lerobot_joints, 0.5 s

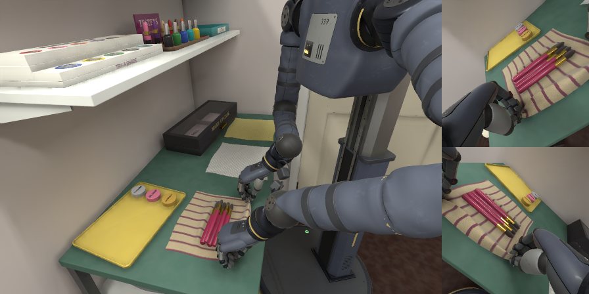R joints 5 0 -70 95 -33 -95 85, 317 66 484, 0 0 -100, 95 -32 0, 0, tips 16 48 124, 21 61 125, 4 55 125, -13 52 121, -28 54 109. L joints 51 63 -105 108 3 -29 74, 409 256 483, 0 0 -100, -91 42 0, 0, tips 16 -42 121, 21 -55 125, 4 -56 124, -12 -52 122, -28 -54 109. Torso joints 830. Base. Camera 476 633 1021, -11 -86 -50, -99 16 -6
{"right_j1.pos": 5.1, "right_j2.pos": -0.1, "right_j3.pos": -69.8, "right_j4.pos": 95.1, "right_j5.pos": -32.5, "right_j6.pos": -95.0, "right_j7.pos": 85.2, "right_grip.pos": 0, "right_thumb_x.pos": 15.9, "right_thumb_y.pos": 48.0, "right_thumb_z.pos": 123.8, "right_index_x.pos": 20.8, "right_index_y.pos": 60.9, "right_index_z.pos": 125.3, "right_middle_x.pos": 3.6, "right_middle_y.pos": 55.1, "right_middle_z.pos": 125.3, "right_ring_x.pos": -12.7, "right_ring_y.pos": 52.2, "right_ring_z.pos": 121.4, "right_little_x.pos": -28.0, "right_little_y.pos": 54.2, "right_little_z.pos": 109.3, "left_j1.pos": 50.6, "left_j2.pos": 63.5, "left_j3.pos": -104.8, "left_j4.pos": 107.8, "left_j5.pos": 2.7, "left_j6.pos": -28.6, "left_j7.pos": 74.3, "left_grip.pos": 0, "left_thumb_x.pos": 15.5, "left_thumb_y.pos": -41.9, "left_thumb_z.pos": 121.5, "left_index_x.pos": 21.3, "left_index_y.pos": -54.7, "left_index_z.pos": 124.9, "left_middle_x.pos": 4.4, "left_middle_y.pos": -56.0, "left_middle_z.pos": 123.7, "left_ring_x.pos": -12.4, "left_ring_y.pos": -52.1, "left_ring_z.pos": 121.8, "left_little_x.pos": -27.9, "left_little_y.pos": -54.1, "left_little_z.pos": 109.0, "t1.pos": 829.9, "forward.pos": 0.0, "left.pos": 0.0, "turn_left.pos": 0.0}

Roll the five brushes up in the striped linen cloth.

{"right_j1.pos": 3.2, "right_j2.pos": -1.1, "right_j3.pos": -71.6, "right_j4.pos": 94.3, "right_j5.pos": -34.5, "right_j6.pos": -95.5, "right_j7.pos": 86.7, "right_grip.pos": 0, "right_thumb_x.pos": 17.6, "right_thumb_y.pos": 66.1, "right_thumb_z.pos": 116.2, "right_index_x.pos": 20.2, "right_index_y.pos": 50.7, "right_index_z.pos": 122.0, "right_middle_x.pos": 4.8, "right_middle_y.pos": 49.4, "right_middle_z.pos": 123.0, "right_ring_x.pos": -12.7, "right_ring_y.pos": 52.2, "right_ring_z.pos": 121.4, "right_little_x.pos": -28.0, "right_little_y.pos": 54.3, "right_little_z.pos": 109.3, "left_j1.pos": 47.0, "left_j2.pos": 66.0, "left_j3.pos": -103.3, "left_j4.pos": 109.3, "left_j5.pos": -1.7, "left_j6.pos": -28.1, "left_j7.pos": 76.4, "left_grip.pos": 0, "left_thumb_x.pos": 17.2, "left_thumb_y.pos": -53.5, "left_thumb_z.pos": 116.6, "left_index_x.pos": 19.9, "left_index_y.pos": -45.4, "left_index_z.pos": 121.6, "left_middle_x.pos": 4.5, "left_middle_y.pos": -54.7, "left_middle_z.pos": 122.8, "left_ring_x.pos": -12.4, "left_ring_y.pos": -52.7, "left_ring_z.pos": 121.8, "left_little_x.pos": -27.8, "left_little_y.pos": -54.1, "left_little_z.pos": 109.0, "t1.pos": 829.9, "forward.pos": 0.1, "left.pos": 0.0, "turn_left.pos": 0.0}
